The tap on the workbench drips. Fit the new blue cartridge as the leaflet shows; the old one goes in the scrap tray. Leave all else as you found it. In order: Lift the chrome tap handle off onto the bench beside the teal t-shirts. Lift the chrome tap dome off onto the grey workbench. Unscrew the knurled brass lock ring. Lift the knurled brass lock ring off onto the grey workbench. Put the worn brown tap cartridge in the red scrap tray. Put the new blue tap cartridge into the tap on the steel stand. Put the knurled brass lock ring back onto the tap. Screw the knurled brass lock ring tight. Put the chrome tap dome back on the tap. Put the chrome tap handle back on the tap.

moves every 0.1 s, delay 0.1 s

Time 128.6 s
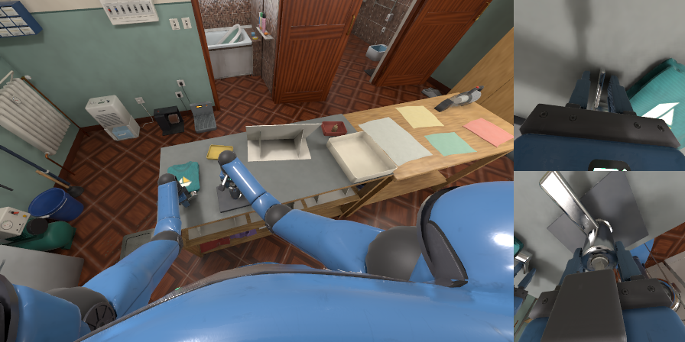C556 R471697359500600500599500485054e520637296 L402723348500600500439500579032e430643277

hold
R500504500500500500521 L499500501500500500468
hold
hold
hold
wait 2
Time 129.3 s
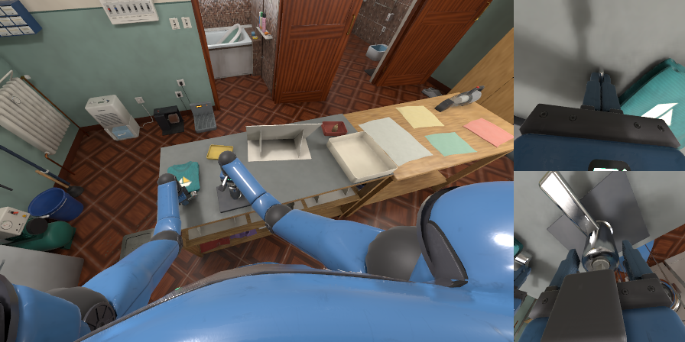C556 R471698359500600500599500485075e520637296 L402723348500600500439500579006e430643276

R501494499 L501497500
R501484499 L501491500
R500475500 L500483500
R500468500 L500476499
R500466499500500500485 L500470499
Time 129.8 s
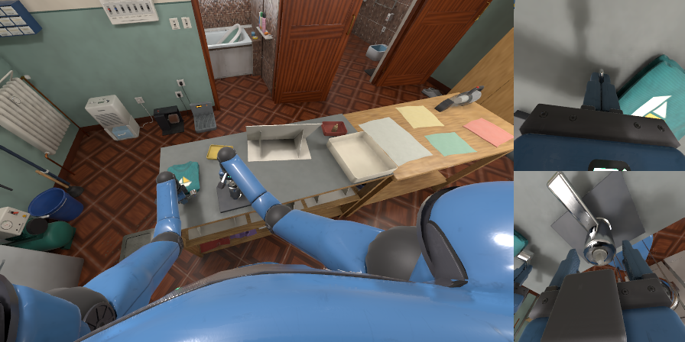C556 R471690359500600500599500485075e520637296 L402718348500600500439500579006e431643275

R500469499 L500465500
R493475503501495505500 L508467506504494496500
R480482509502485514500 L521475518511482490500
R473487512503479518500 L527479524515476486500
R474487512505480518500 L527479524514478485500
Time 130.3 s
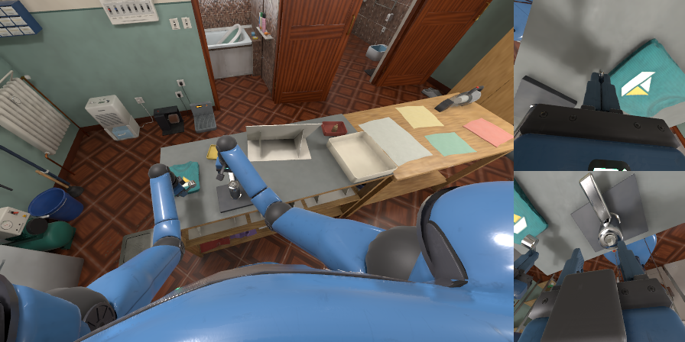C556 R465676361486599501599514500060e520636298 L408702353508599512426498567006e432645272

R476485511507482518500 L525478521512480484500
R477482511508483518500 L524475520511480483500
R478479512509484518500 L524472519511480482500
R478477513510485517500 L524470517510481481500
R480475514512486517500 L523468515508483480500
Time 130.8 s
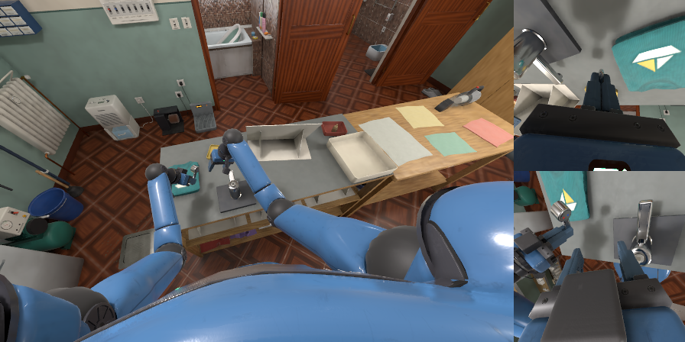C556 R452666368454588505583542536060e522635300 L421688364528588540407514534006e434647267

R481472514513487517500 L522466515507484479500
R483470515514488517500 L521465513507485477500
R485468516515489517500 L520463511506486476500
R488469515515490516500 L518463509505487478500
R491471513514493513500 L516467506504490480500
